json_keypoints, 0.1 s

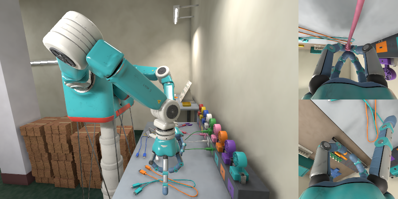R 409 -383 132, -1 0 -100, 100 9 -1, 13, tips 0 -13 111, 90 0 114, 0 13 111, -92 0 112. L 443 -168 71, 25 -66 -71, 49 72 -50, 3, tips 0 12 120, 13 0 121, 0 -4 116, -6 0 116. Base. Camera 467 -827 465, -22 96 -19, 97 22 -5
{"right": {"points": [409.6, -383.5, 252.0, 391.9, -384.5, 132.1, 425.2, -381.7, 131.9], "thumb": [0.0, -13.4, 111.4], "index": [90.1, 0.0, 113.7], "middle": [0.0, 13.4, 111.2], "ring": [-92.1, 0.0, 112.1]}, "left": {"points": [413.0, -88.1, 156.0, 448.3, -159.5, 65.5, 437.2, -175.7, 76.8], "thumb": [0.0, 12.1, 119.9], "index": [13.0, 0.0, 120.6], "middle": [0.0, -4.0, 115.8], "ring": [-5.6, 0.0, 116.3]}, "base": [0.0, 0.0, 0.000]}

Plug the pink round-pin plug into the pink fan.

{"right": {"points": [409.7, -383.5, 251.9, 392.1, -384.5, 132.0, 425.3, -381.6, 131.8], "thumb": [0.0, -12.8, 111.8], "index": [93.7, 0.0, 110.5], "middle": [0.0, 13.7, 111.4], "ring": [-95.4, 0.0, 109.0]}, "left": {"points": [412.9, -88.1, 156.0, 447.6, -160.4, 66.2, 437.8, -174.7, 76.2], "thumb": [0.0, -6.9, 106.8], "index": [-18.9, -2.0, 92.6], "middle": [0.0, 14.0, 97.8], "ring": [14.4, 0.0, 97.3]}, "base": [-0.1, 0.0, 0.000]}
